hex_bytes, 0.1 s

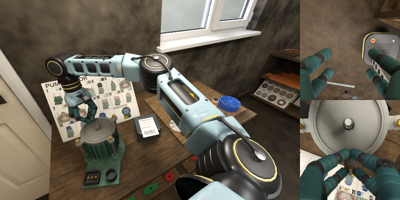R -253 385 379, 13 99 -10, -64 0 -77, 0, tips 18 -7 130, 19 7 130, -19 14 130, -19 -12 132. L -450 332 -227, 0 100 0, 65 0 76, 56, tips 19 36 131, 19 -36 131, -19 -37 131, -19 36 131. Base. Head -49 37. Camera 574, 0 61 79, 100 0 0

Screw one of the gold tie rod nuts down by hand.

7F7833800788803AB9FFF8008008008008008008008008008008008008008008008008008007F4800800800800800800800800800800800800800800800800800
